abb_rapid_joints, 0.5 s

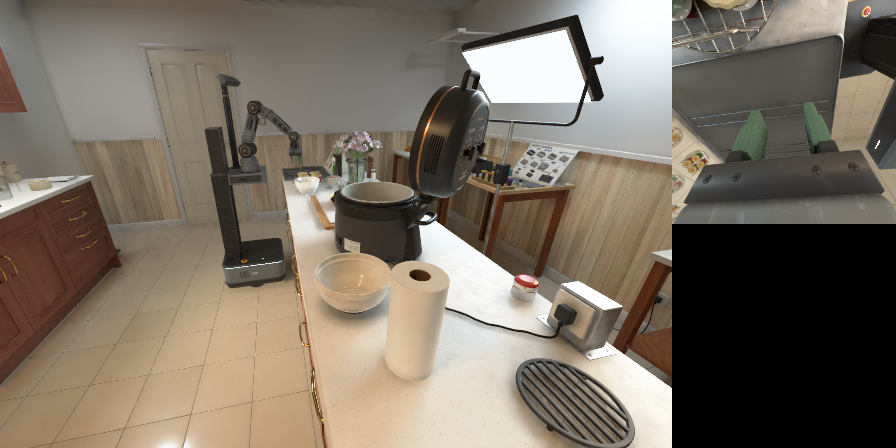R joints 19 12 121 0 47 72, 413 -119 131, 1 0 -100, -100 1 -1, 46. Torso joints 568. Base. Camera 204 -2320 545, 21 89 -40, 97 -24 -1
MoveAbsJ [18.6,11.7,121.1,-0.1,46.7,72.0], vmax, fine, tool0;
g_MoveTo 46.4;
Set_torso [568.4];
Set_base [0.0,0.0,0.0];

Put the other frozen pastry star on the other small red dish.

MoveAbsJ [-0.1,10.3,128.9,0.1,40.6,91.0], vmax, fine, tool0;
